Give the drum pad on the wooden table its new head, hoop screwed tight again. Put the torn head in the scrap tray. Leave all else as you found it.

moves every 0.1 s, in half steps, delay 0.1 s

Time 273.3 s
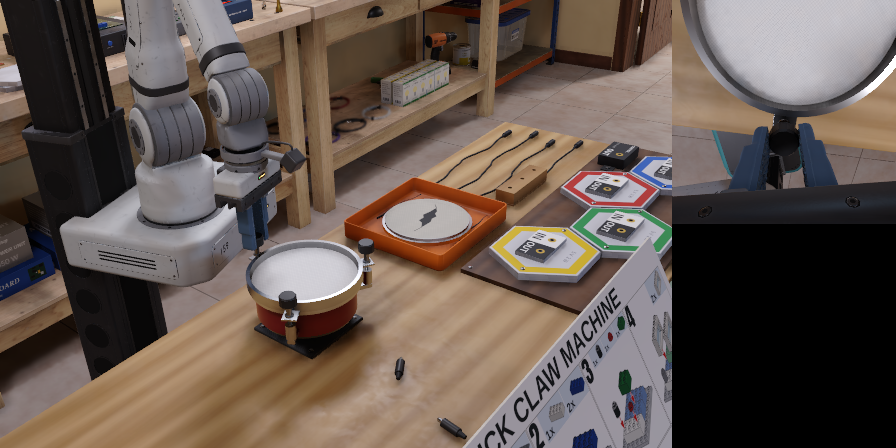C528 R462638495500600499452500412023e425514550

R500500500500606500500
R500500500500606500500
R500500500500606500500
R500500500499608498500
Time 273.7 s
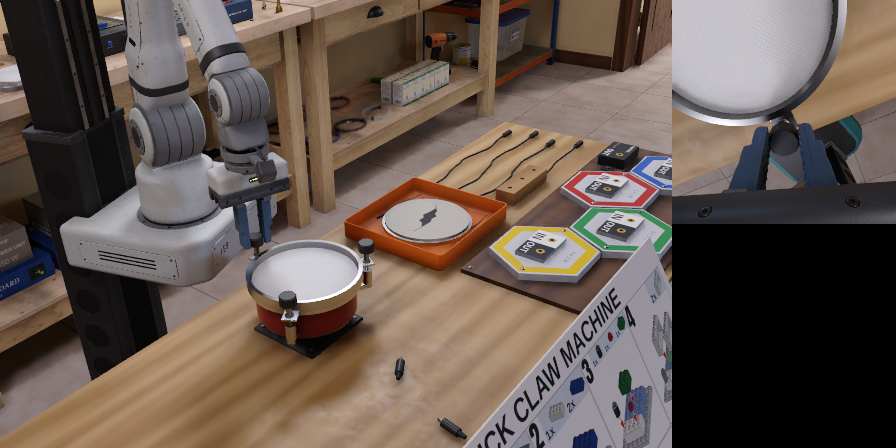C528 R462638495500600500406500467023e425514550

R500500500499608498500
R500500500500608500500
R500500500500608500500
R500500500499608498500
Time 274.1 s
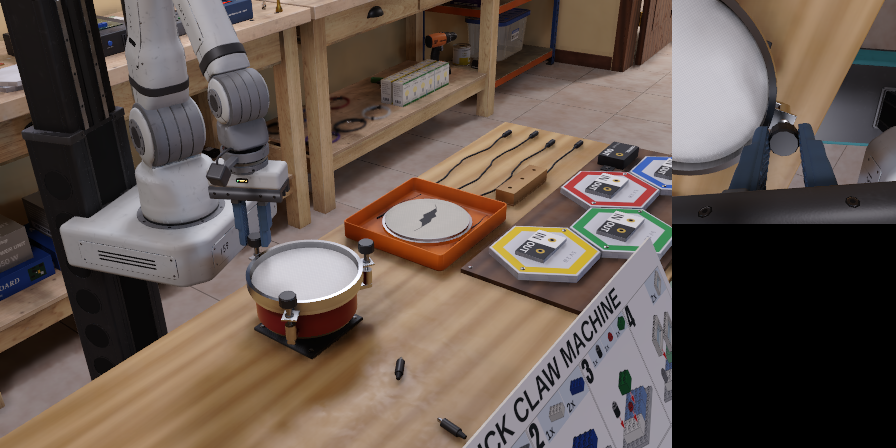C528 R462638495500600500409500542023e425514550

R500500500499606498500
R500500500500606500500
R500500500500608500500
R500500500500608500500
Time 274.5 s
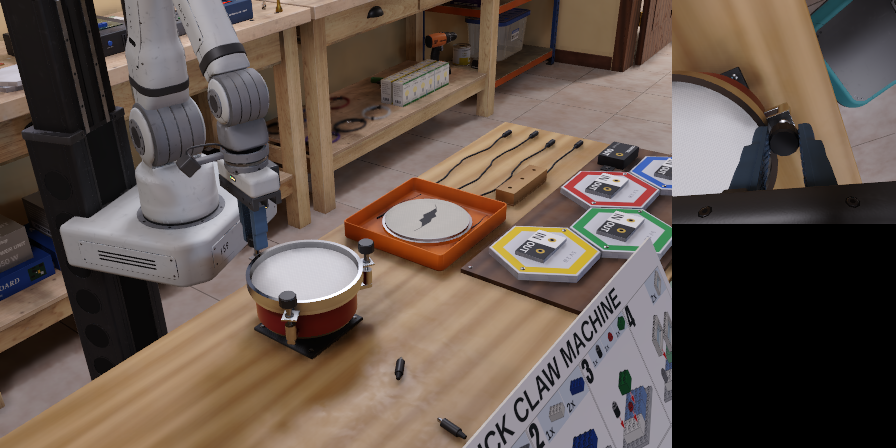C528 R462638495500600500463500593023e425514550

R500500500499608498500
R500500500499608498500
R500500500500608500500
R500500500500600500510
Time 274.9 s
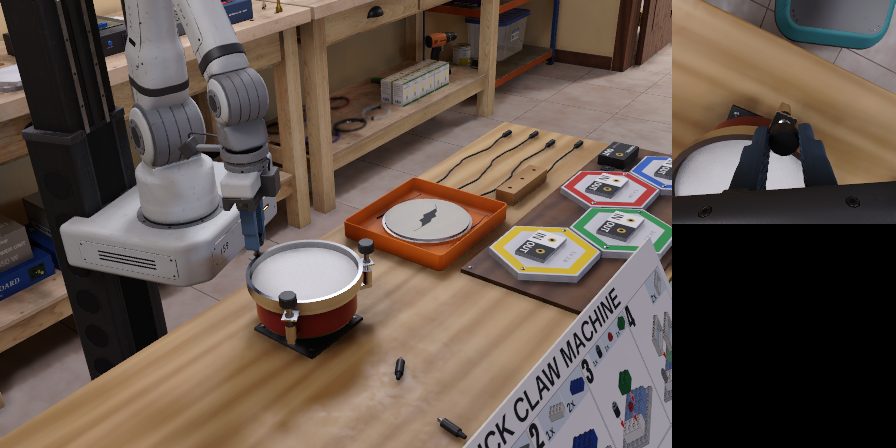C528 R462638495500600500537500593023e425514550

R500500500500564500509
R500500500500526500500
hold
R500500500500492500500
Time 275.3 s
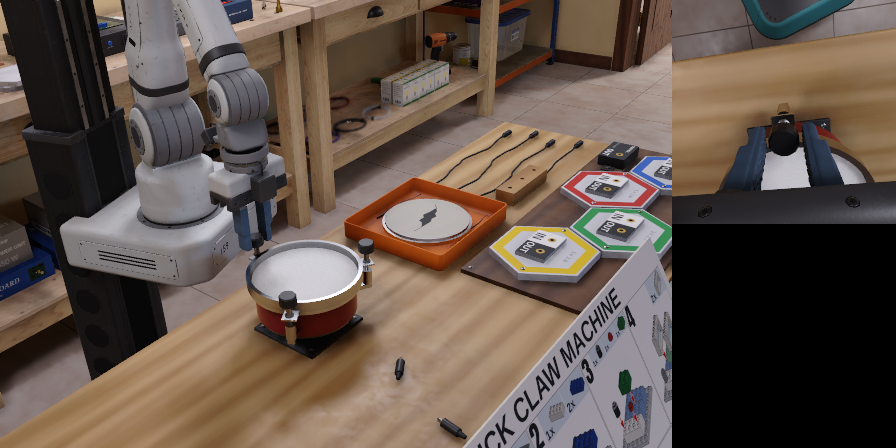C528 R462638495500600500570500572032e425514550

R500500500500452500500
R500500500500410500500
R500498500500388500500
R500498500500384500500
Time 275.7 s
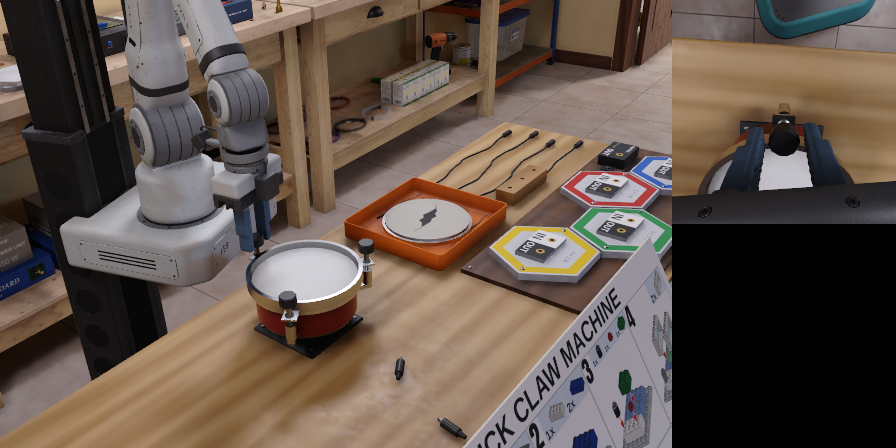C528 R462638495500600500534500594032e425514550

R500498500500382500500
R500500500500382500500
R500500500500382500500
R500500500500382500500
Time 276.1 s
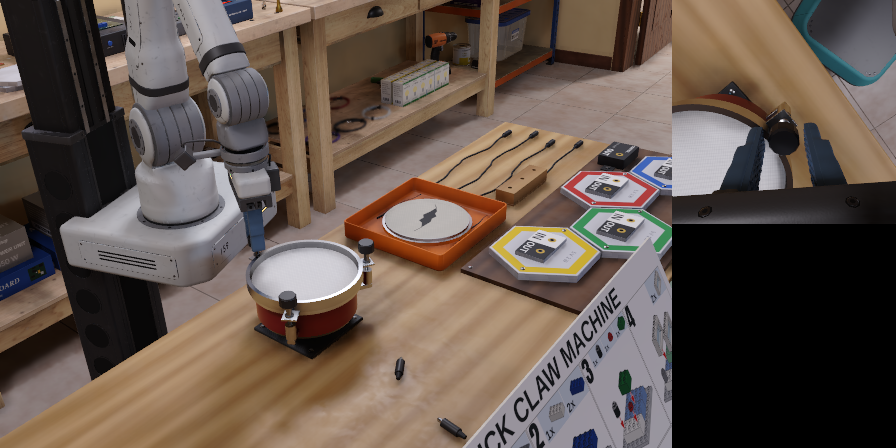C528 R462638495500600500454500589032e425514550

R500500500500382500500
R500500500500382500500
R500500500500382500500
R500500500500382500500
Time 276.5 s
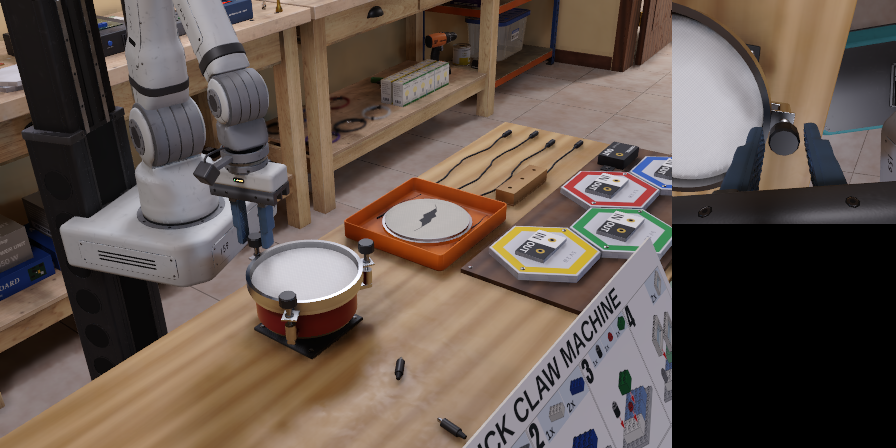C528 R462638495500600500403500525032e425514550

R500498500500382500500
R500498500500382500500
R500500500500382500500
R500500500500382500500
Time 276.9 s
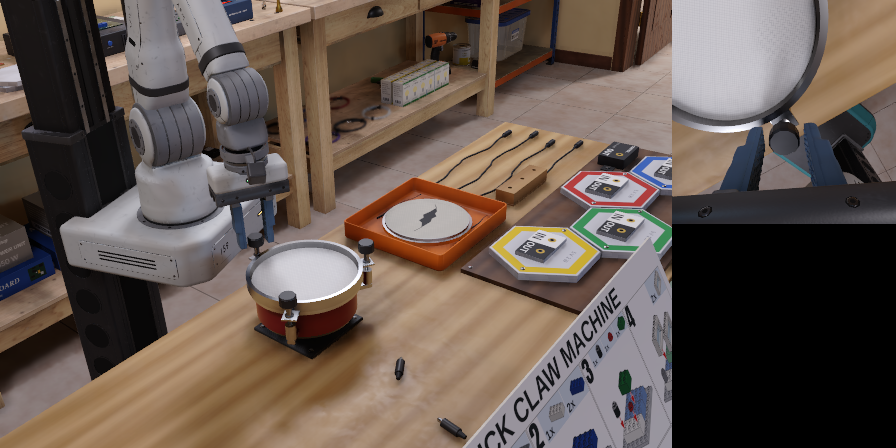C528 R462638495501600500417500445032e425514550

R500500500500382500500
R500498500498382501500
R500500500498382501500
R500500500500382500500
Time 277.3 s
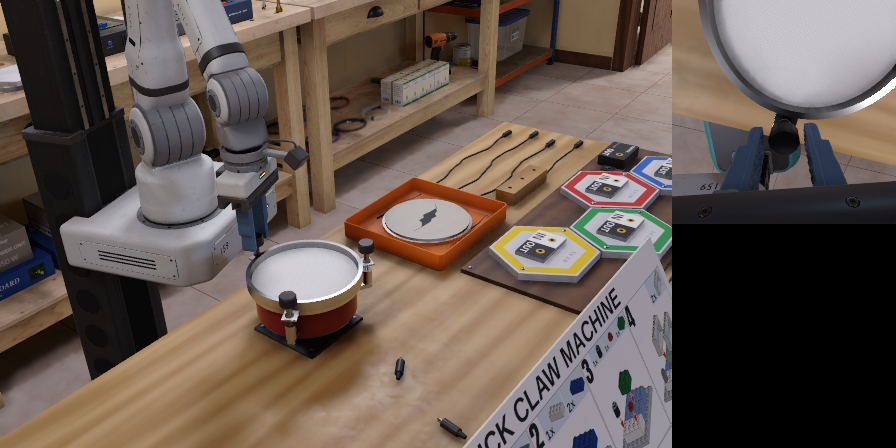C528 R462638495501600500485500401032e424514550

R500500500500384500500
R500500500500384500500
R498500501500382500500
R500500500500382500500
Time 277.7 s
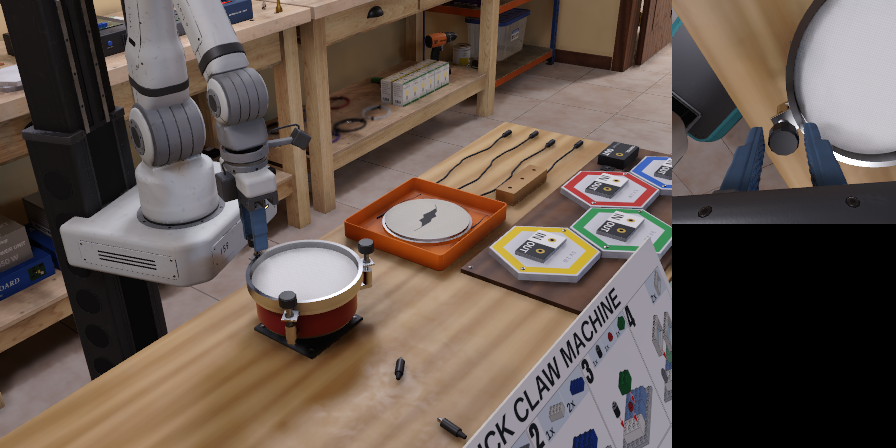C528 R462638495501600500563500422032e425514550

R500498500498382501500
R500498500498382501500
R500500500500382500500
R500500500500390500500
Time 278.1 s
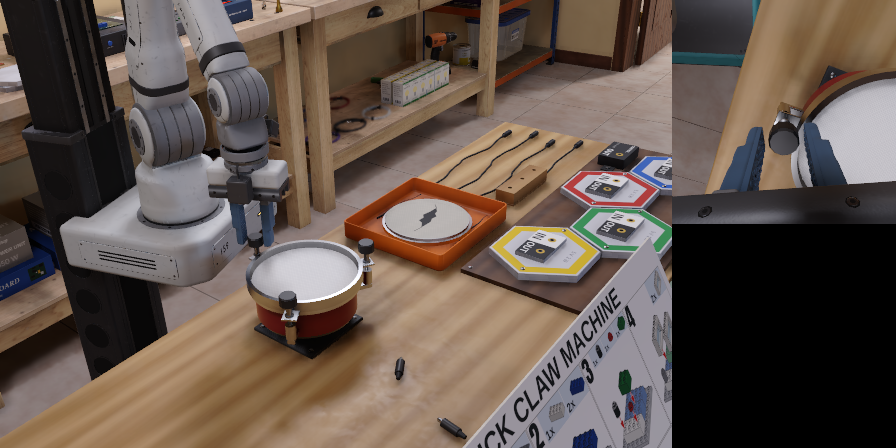C528 R462638495500600500600500495032e425514550

R500500500500428500500
hold
hold
R500500500500500500468
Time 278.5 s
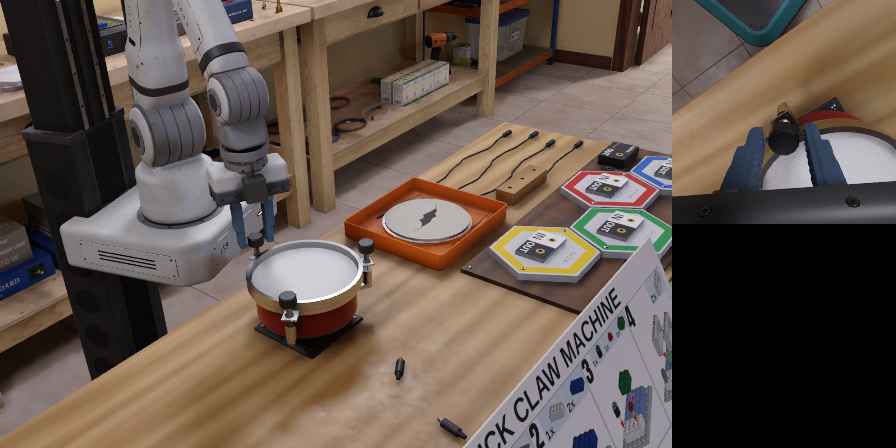C528 R462638495500600500593500536032e425514550

hold
hold
hold
hold
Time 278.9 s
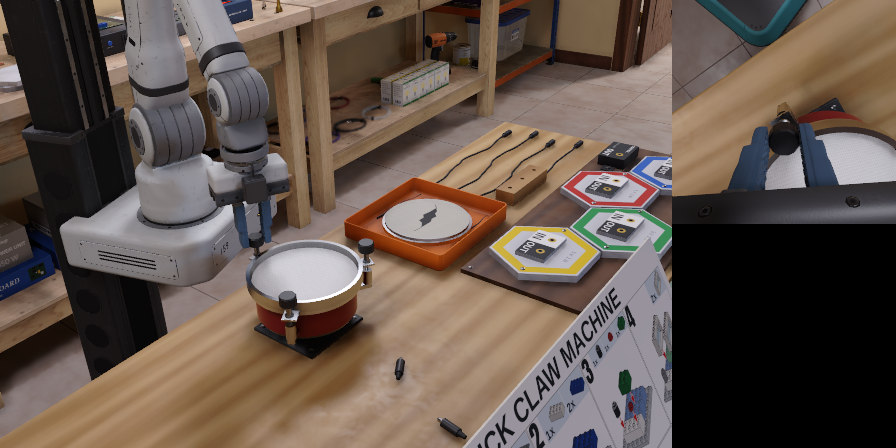C528 R462638495500600500593500537024e424514550

hold
R500500500500546500500
R500500500500594500500
R500500500500616500500
R500500500500618500500
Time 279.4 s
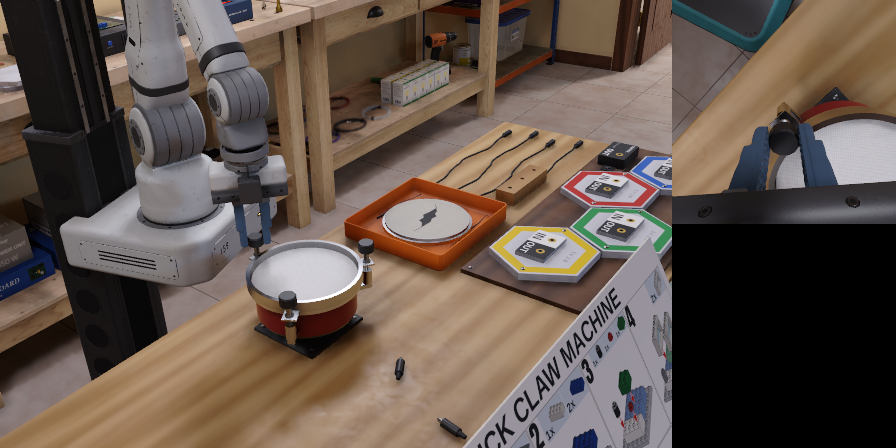C528 R462638495500600500600500496024e424514550

R500500500500618500500
R500500500500618500500
R500500500500618500500
R500500500500618500500
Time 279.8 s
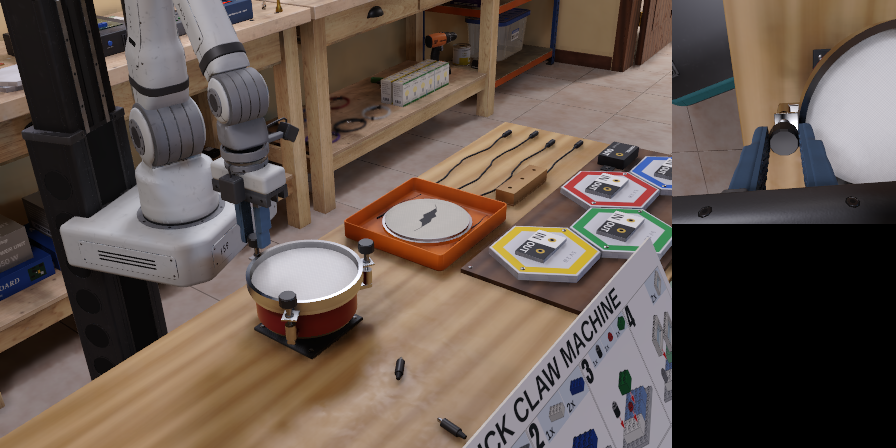C528 R462638495500600500564500423024e425514550

R500500500500618500500
R500500500500618500500
R498500501500618500500
R498500501500618500500
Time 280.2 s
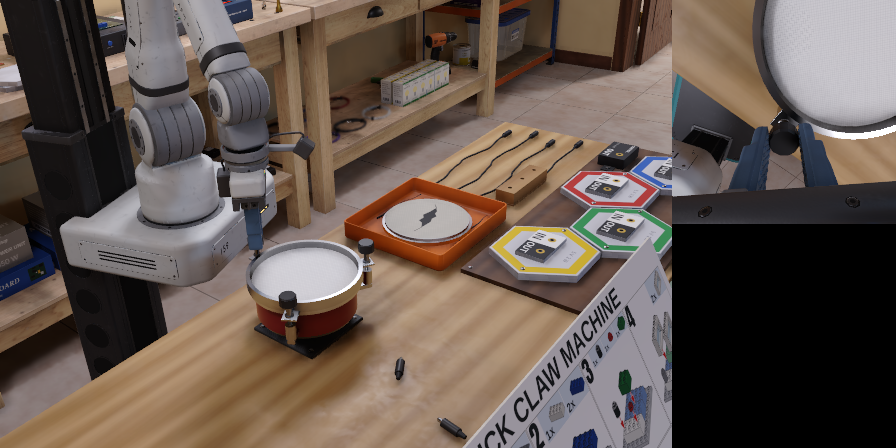C528 R462638495500600500486500401024e425514550

R498500501500618500500
R498500501500618500500
R500500500500618500500
R501500502500618500500
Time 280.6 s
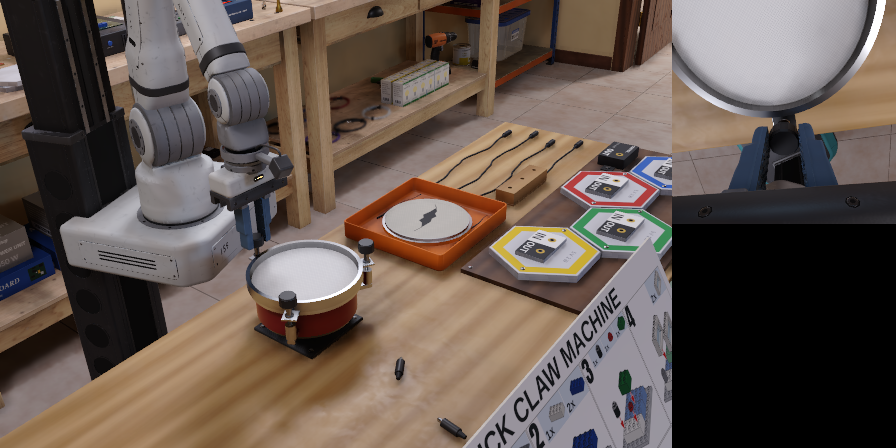C528 R462638495500600500417500444024e425514550

R501500502500618500500
R501500502500618500500
R501500502500618500500
R501500502500618500500
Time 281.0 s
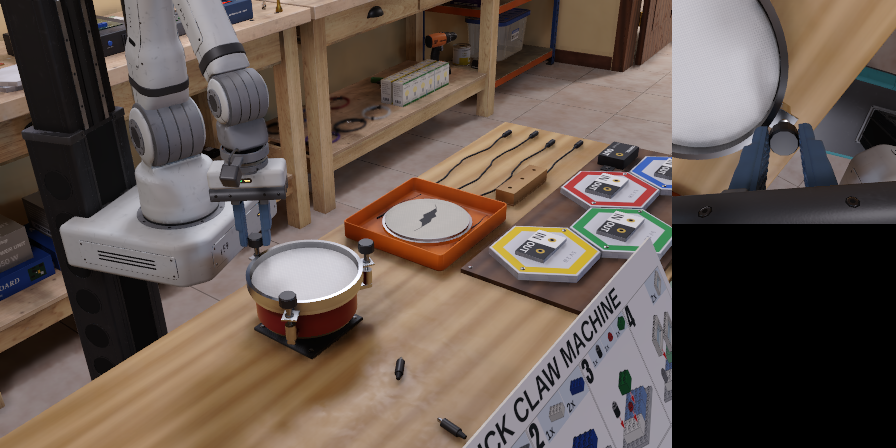C528 R462638495500600500403500524024e425514550

R501500502500618500500
R501500502500618500500
R501500502500618500500
R501500502500618500500
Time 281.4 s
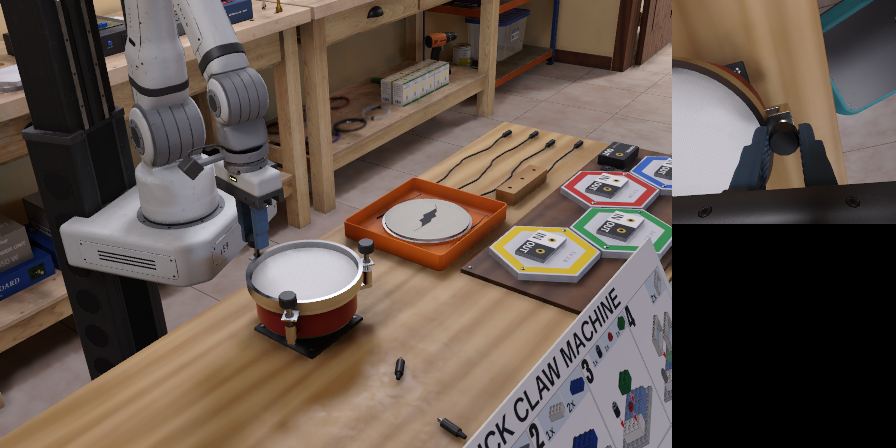C528 R462638495500600500453500588024e425514550

R501500502500618500500
R501500502500618500500
R500500500500618500500
R500500500502610499510
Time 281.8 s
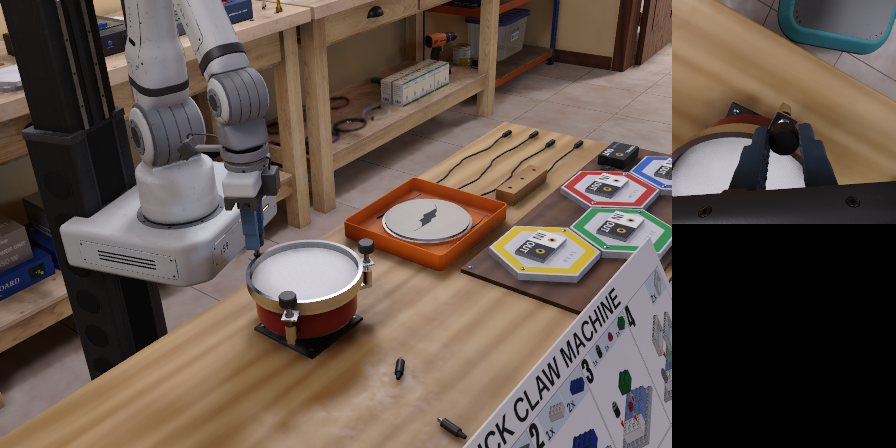C528 R462638495500600499534501594024e425514550

R500500500502572499508
R500500500500530500500
hold
R500500500500492500500
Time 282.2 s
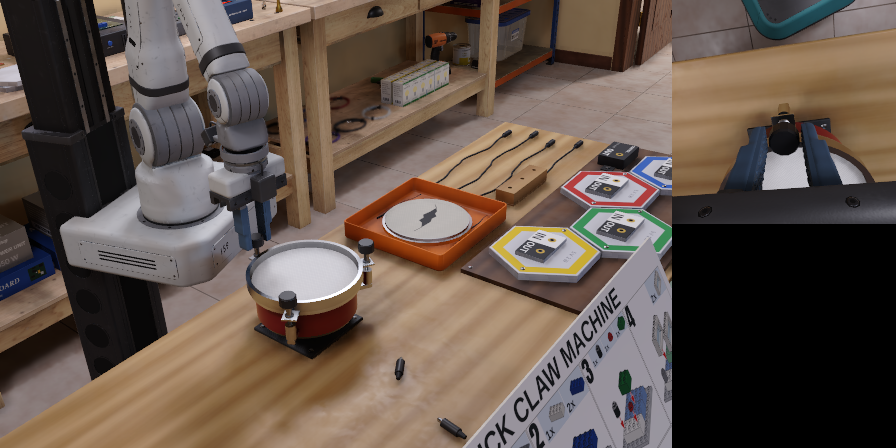C528 R462638495500600500570500572032e425514550

R500500500500452500500
R500500500500410500500
R500500500500388500500
R500500500500384500500
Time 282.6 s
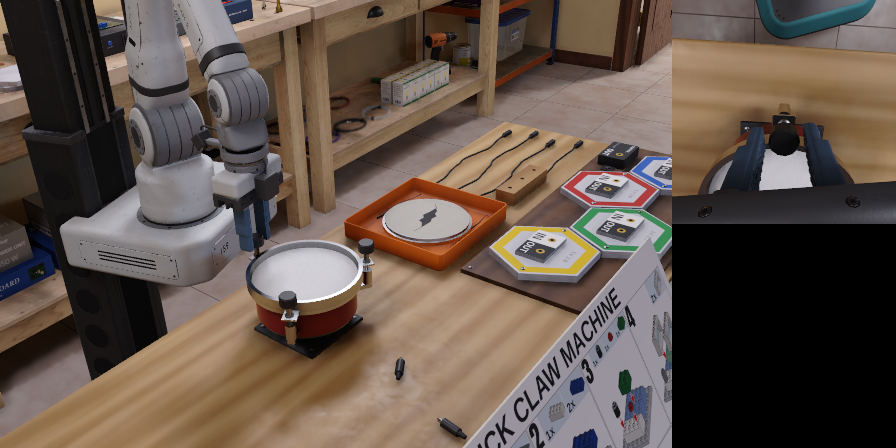C528 R462638495500600500535500594032e425514550

R500500500500382500500
R500500500500382500500
R500500500500382500500
R500500500500382500500
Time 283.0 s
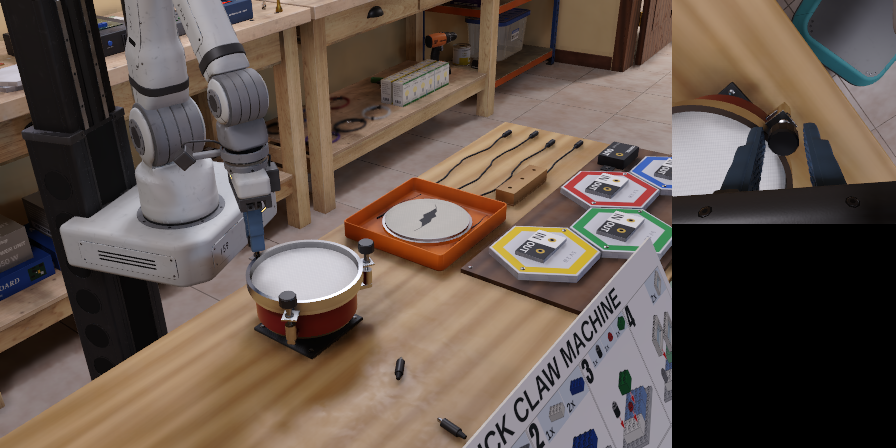C528 R462638495500600499454501589032e425514550

R500498500500382500500
R500498500500382500500
R500500500500382500500
R500500500501382502500
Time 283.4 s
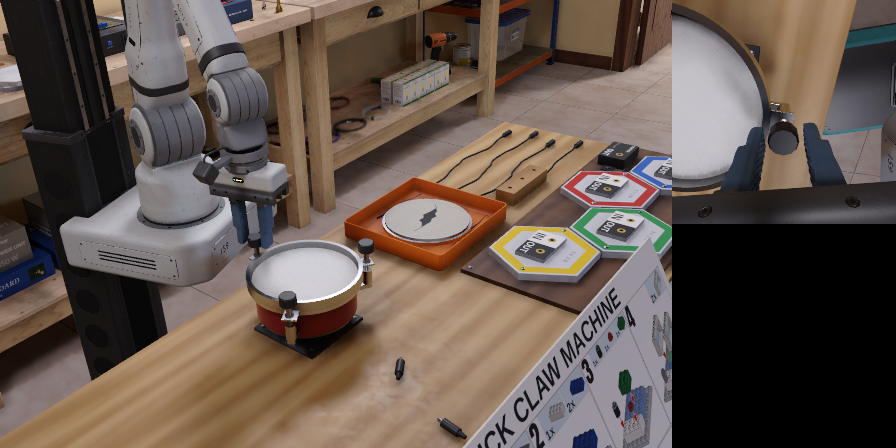C528 R462638495501600500403501525032e424514550

R500500500501382502500
R502500499500382500500
R500500500500382500500
R500500500500382500500
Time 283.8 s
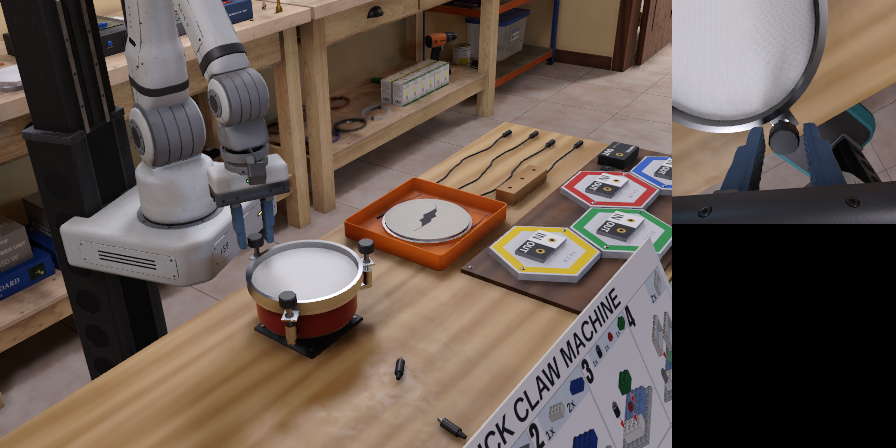C528 R462638495500600500416500445032e425514550

R500500500500382500500
R500500500500382500500
R500500500500382500500
R500500500500382500500
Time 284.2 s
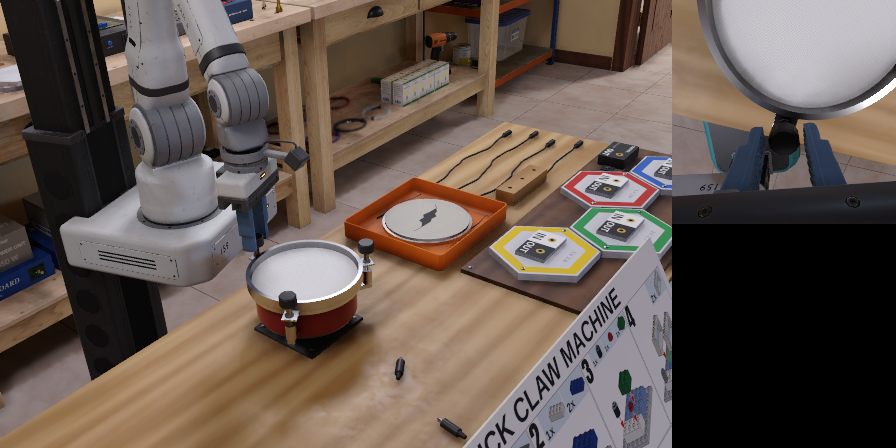C528 R462638495500600500485500401032e425514550

R500500500500382500500
R500498500500382500500
R500498500500382500500
R500500500498384501500
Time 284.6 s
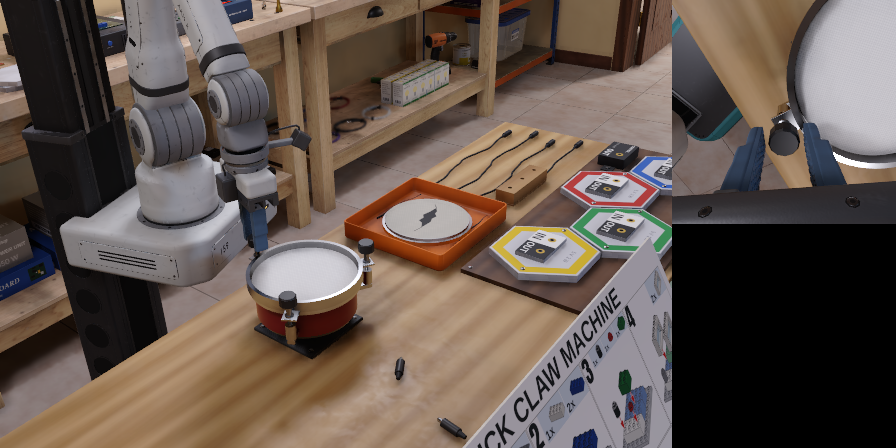C528 R462638495500600500563500423032e425514550

R500500500498384501500
R500500500500382500500
R500500500500382500500
R500500500500390500500
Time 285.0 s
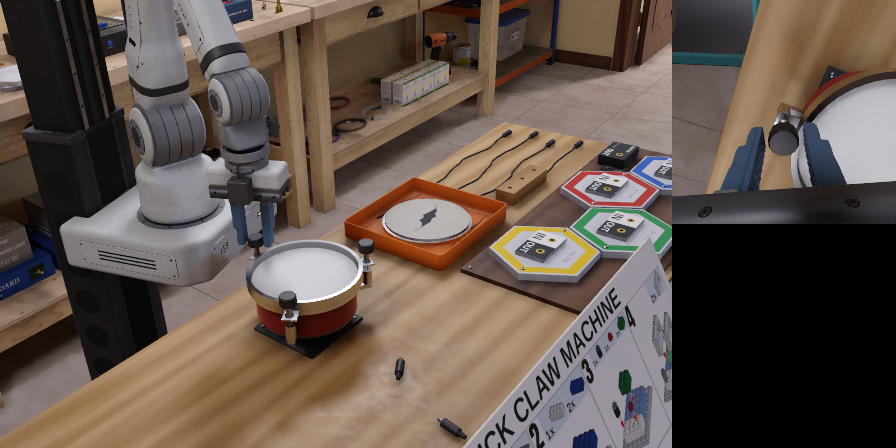C528 R462638495500600500600500495032e425514550

R498500501500428500500
hold
R500500500
R500498500500500500468
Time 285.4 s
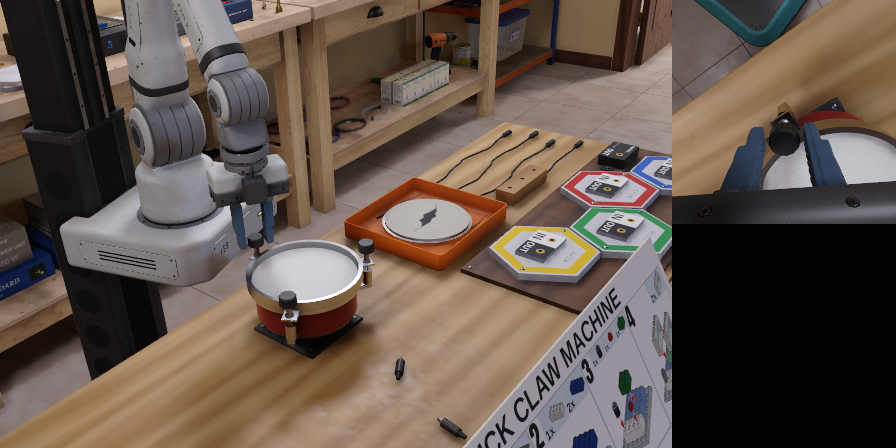C528 R462638495500600500593500536032e425514550

hold
R500500500
hold
hold
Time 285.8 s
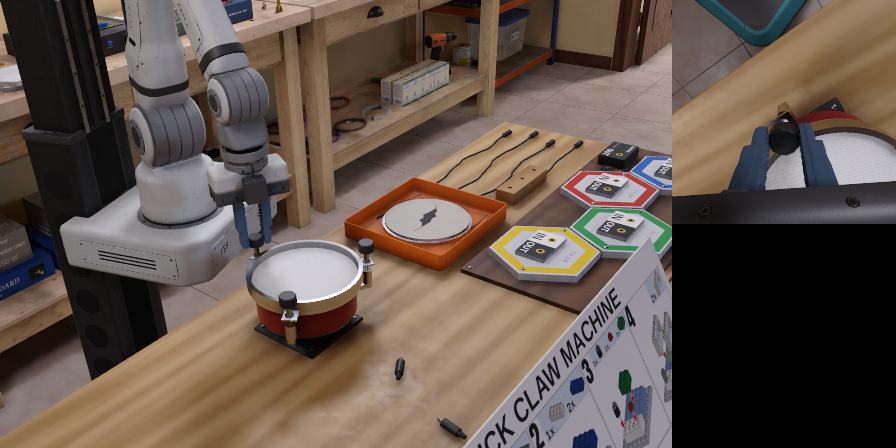C528 R462638495500600500593500536024e425514550

hold
R500500500500546500500
R500500500500592500500
R500500500500616500500
R500500500500618500500
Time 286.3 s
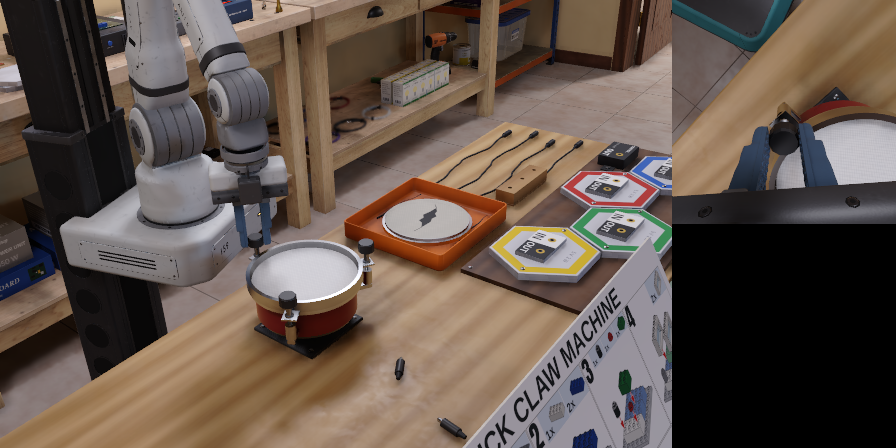C528 R462638495500600500600500496024e425514550

R500500500500618500500
R500502500500618500500
R500502500500618500500
R500502500500618500500
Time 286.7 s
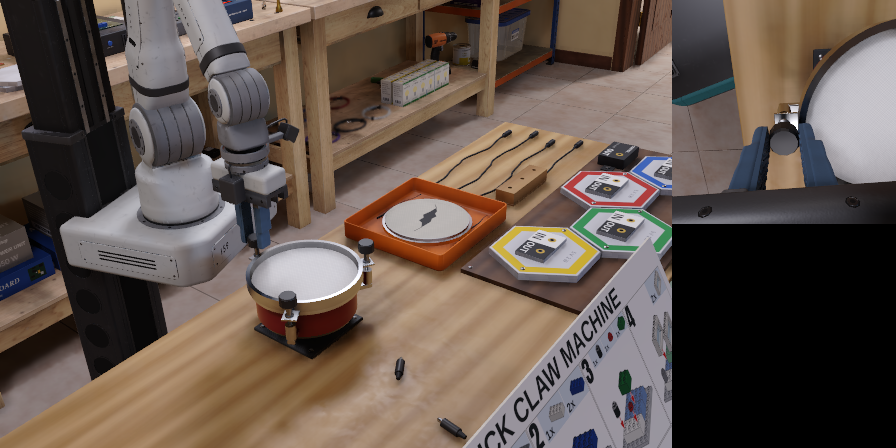C528 R462638495500600500564500423024e425514550

R500502500499618498500
R500502500499618498500
R500502500500618500500
R500502500500618500500
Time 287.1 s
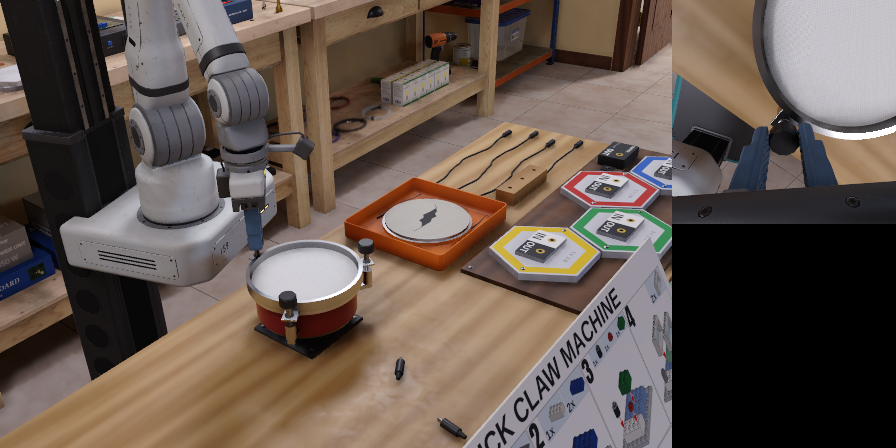C528 R462638495500600500486500401024e425514550

R500502500500618500500
R500502500500618500500
R500502500500618500500
R501502502500618500500
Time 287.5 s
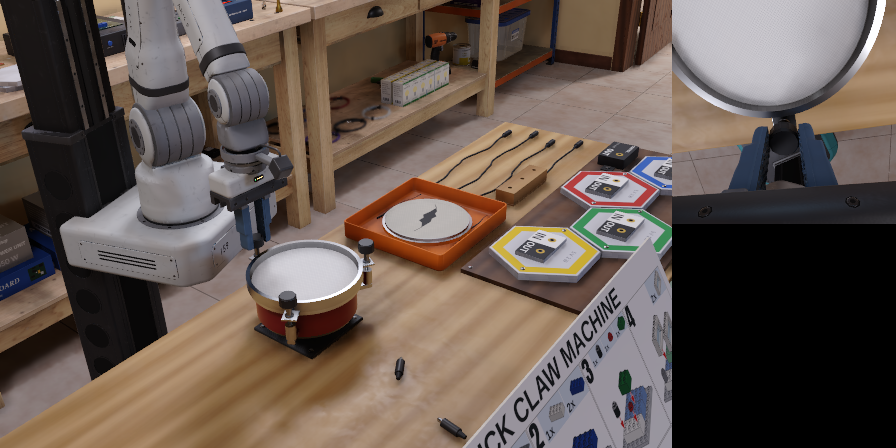C528 R462638495500600500417500444024e425514550

R501502502500618500500
R501502502500618500500
R501502502500618500500
R501502502500618500500
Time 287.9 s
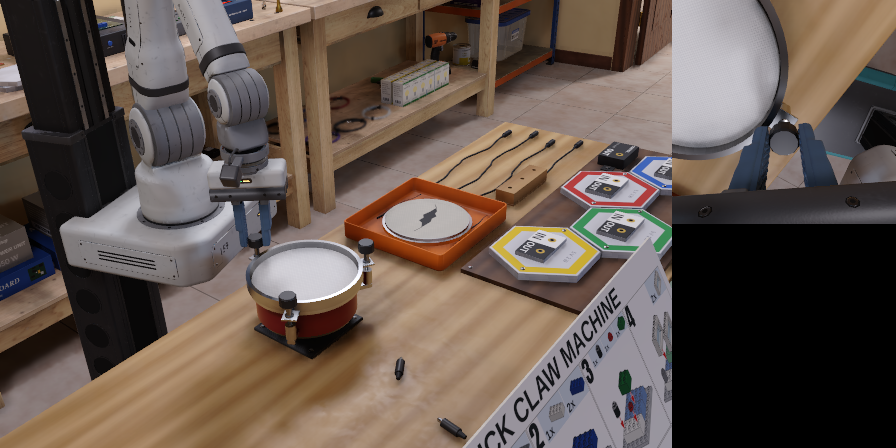C528 R462638495500600500403500524024e425514550

R501502502500618500500
R501502502500618500500
R501502502500616500500
R501502502500616500500
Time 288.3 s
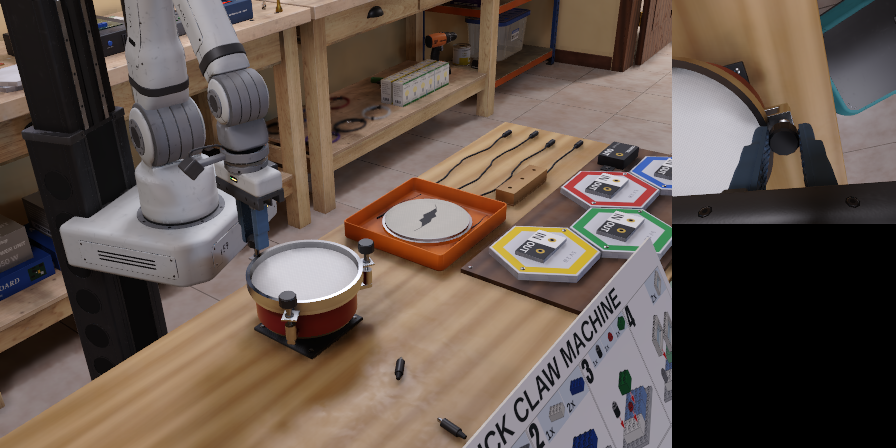C528 R462638495500600500453500588024e425514550

R501502502500618500500
R500502500500618500500
R500502500500618500500
R500502500500610500510
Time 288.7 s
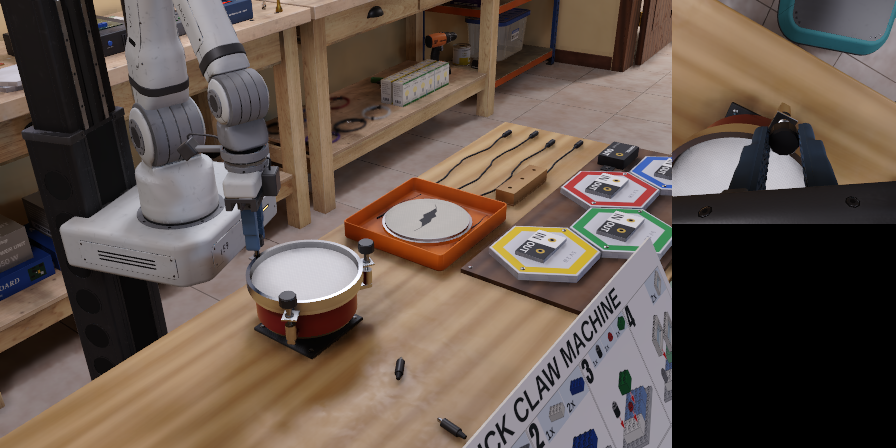C528 R462638495500600500533500594024e425514550

R500502500500572500508
R500502500500530500500
hold
R500500500500492500500
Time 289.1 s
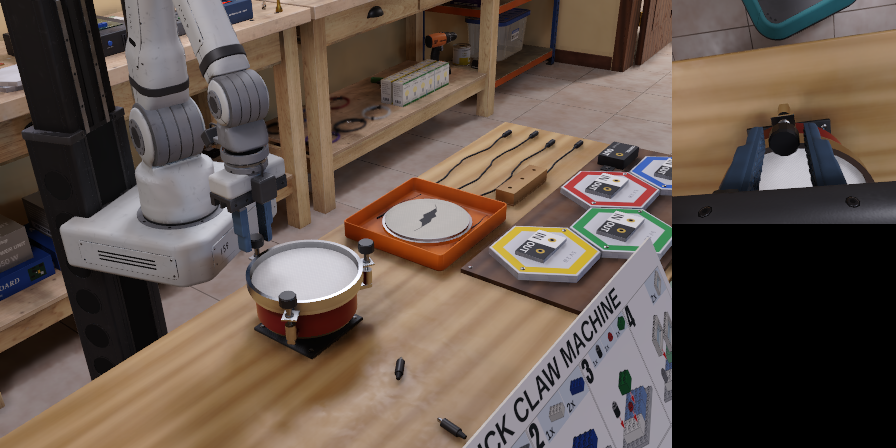C528 R462638495500600500569500572032e425514550

R500500500500452500500
R500500500500410500500
R500498500500388500500
R500498500500384500500
